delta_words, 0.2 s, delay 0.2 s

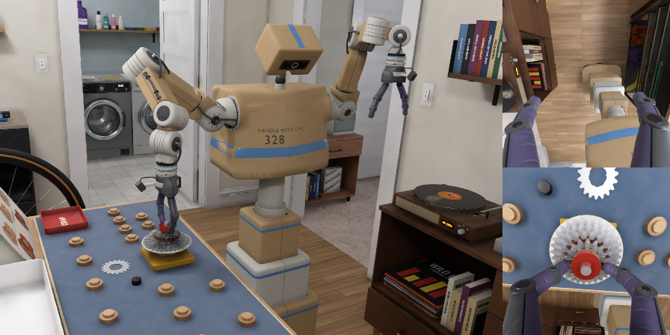R -211 560 1220, 1 100 0, -52 1 85, 48, tips 0 -32 146, 0 32 147. L 453 266 1494, 0 100 0, -87 0 -50, 126, tips 0 75 146, 0 -74 147. Base. Camera 1540, 1 30 95, 100 -5 0

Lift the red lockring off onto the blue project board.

R near 1 cw 49 open 1t500499500i500500500 L right 0 tipaway 0 B500500500
